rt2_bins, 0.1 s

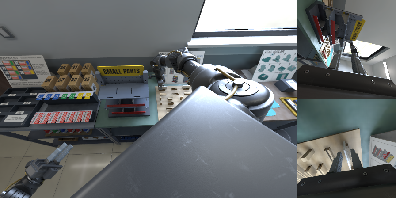R 511 -554 51, -11 -14 -98, 78 -62 0, 26. L 416 183 275, 29 -96 0, 0 0 100, 30. Base. Head -41 56. Camera 104 -47 795, 42 -37 -83, -65 -76 0

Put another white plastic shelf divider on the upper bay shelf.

0 128 128 128 128 128 128 255 128 128 128 128 128 128 186 128 128 128 128 128
